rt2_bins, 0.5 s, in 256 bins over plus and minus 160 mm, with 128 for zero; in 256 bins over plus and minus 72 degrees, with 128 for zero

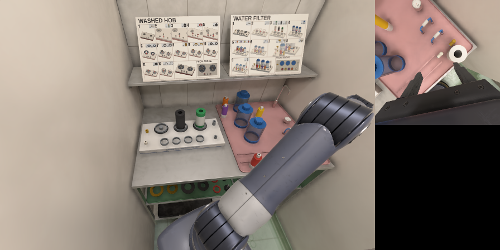R 189 -625 202, 20 -21 -96, -73 -68 0, 80. Base. Camera 14 117 738, 65 -30 -70, -43 -90 0

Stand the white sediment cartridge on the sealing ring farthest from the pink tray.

0 96 84 107 130 130 128 69 128 128 128
